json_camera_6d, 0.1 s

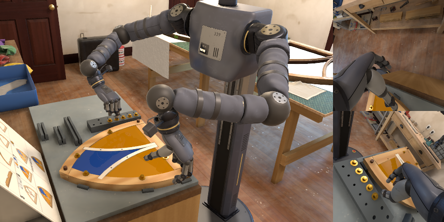R -233 14 1360, 0 89 45, 83 25 -49, 11, tips 15 28 124, 15 65 125, 7 43 74, -10 40 66, -21 39 60. L 4 174 860, -36 77 53, -88 -46 8, 84, tips 3 26 116, 21 -73 126, 2 -74 126, -10 -40 67, -22 -39 60. Base. Camera 761, 3 -88 -47
{"right": {"position": [-0.233, 0.014, 1.360], "rotation": [0.555, -0.375, 0.743, 0.832, 0.253, -0.494], "gripper": 0.011, "thumb": [0.015, 0.028, 0.124], "index": [0.015, 0.065, 0.125], "middle": [0.007, 0.043, 0.074], "ring": [-0.010, 0.040, 0.066], "little": [-0.021, 0.039, 0.060]}, "left": {"position": [0.004, 0.174, 0.860], "rotation": [-0.305, 0.441, -0.844, -0.883, -0.463, 0.077], "gripper": 0.084, "thumb": [0.003, 0.026, 0.116], "index": [0.021, -0.073, 0.126], "middle": [0.002, -0.074, 0.126], "ring": [-0.010, -0.040, 0.067], "little": [-0.022, -0.039, 0.060]}, "base": [0.000, 0.000, 0.000]}

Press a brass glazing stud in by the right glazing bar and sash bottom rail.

{"right": {"position": [-0.253, 0.022, 1.386], "rotation": [0.522, -0.387, 0.760, 0.853, 0.247, -0.460], "gripper": 0.011, "thumb": [0.015, 0.028, 0.124], "index": [0.016, 0.066, 0.125], "middle": [0.006, 0.043, 0.074], "ring": [-0.010, 0.040, 0.066], "little": [-0.022, 0.039, 0.060]}, "left": {"position": [0.004, 0.174, 0.860], "rotation": [-0.305, 0.441, -0.844, -0.883, -0.462, 0.078], "gripper": 0.083, "thumb": [0.003, 0.025, 0.115], "index": [0.021, -0.073, 0.126], "middle": [0.002, -0.074, 0.126], "ring": [-0.010, -0.041, 0.066], "little": [-0.021, -0.039, 0.059]}, "base": [0.000, 0.000, 0.000]}
